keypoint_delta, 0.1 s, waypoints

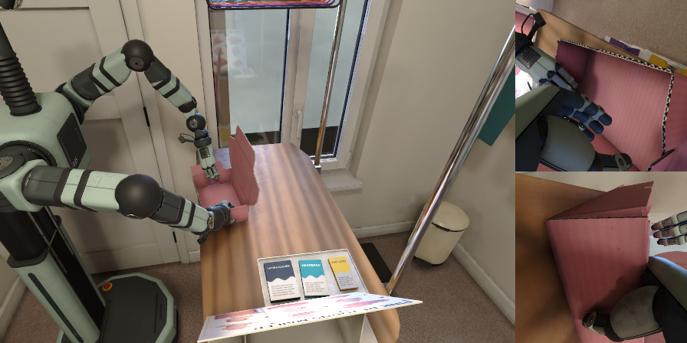R -81 774 742, 50 82 28, -37 -9 92, 5, tips 9 31 104, 17 49 105, 4 49 105, -11 49 102. L -165 704 920, 28 92 27, -14 -24 96, 34, tips 12 -15 105, 18 -61 105, 4 -63 105, -10 -62 102. Base. Camera 1661, 1 60 80, 100 -1 0

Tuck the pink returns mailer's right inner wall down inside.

R499504501499499504502501495t503513496i500495499m500495498r500499500 L500507522495504491495500502t500496500i500503500m500504500r500503500
